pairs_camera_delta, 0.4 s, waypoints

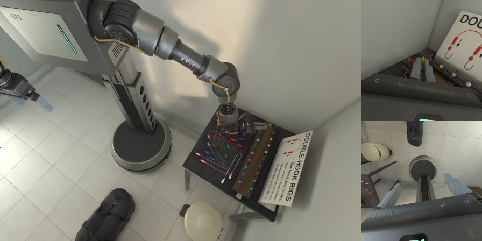R -519 -55 623, 3 49 87, -97 -21 15, 110. L 441 32 939, 98 5 18, 5 86 -50, 8. Base. Camera 1689, -3 -49 -87

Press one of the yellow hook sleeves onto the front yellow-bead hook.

R: position x=+0 y=+0 z=+0 | L: position x=+0 y=+0 z=+0 grip=+10 | base forward=+0 left=+0 turn_left=+0.0
